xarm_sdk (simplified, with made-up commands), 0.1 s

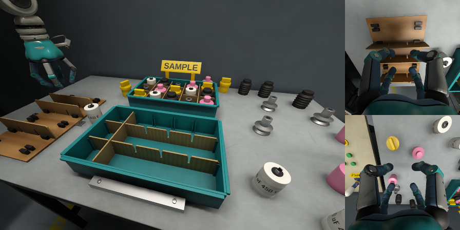R 389 -358 198, -1 0 -100, 67 74 0, 56, tips 0 -34 123, 34 0 123, 0 35 123, -34 0 124. L 467 496 114, 0 0 -100, 70 -72 0, 46, tips 0 30 123, 30 0 123, 0 -30 123, -30 0 123. Base. Head 14 37. Camera 161 22 284, 78 20 -60, 25 -97 0
right.set_servo_cartesian([389.4, -358.3, 197.6, -179.8, -0.2, 137.6])
right.set_gripper_position(375)
right.move_thumb(0.0, -34.3, 123.1)
right.move_index(34.4, 0.0, 123.1)
right.move_middle(0.0, 34.7, 123.5)
right.move_ring(-34.2, 0.0, 123.5)
left.set_servo_cartesian([466.9, 496.0, 114.1, 179.9, -0.2, 44.0])
left.set_gripper_position(313)
left.move_thumb(0.0, 30.0, 122.8)
left.move_index(29.7, 0.0, 123.3)
left.move_middle(0.0, -29.8, 122.8)
left.move_ring(-29.8, 0.0, 123.2)
base.move(0.0, 0.0, 0.0)
head.move(14.4, 36.7)

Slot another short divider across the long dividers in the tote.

right.set_servo_cartesian([389.4, -358.4, 197.6, -179.8, -0.2, 137.6])
right.move_thumb(0.0, -34.4, 123.1)
right.move_index(34.8, 0.0, 123.7)
right.move_middle(0.0, 34.5, 123.5)
right.move_ring(-34.3, 0.0, 123.5)
left.set_servo_cartesian([474.3, 514.3, 106.7, 179.9, -0.2, 47.0])
left.move_thumb(0.0, 30.1, 122.8)
left.move_index(30.1, 0.0, 123.3)
left.move_middle(0.0, -29.9, 122.7)
left.move_ring(-29.9, 0.0, 123.1)
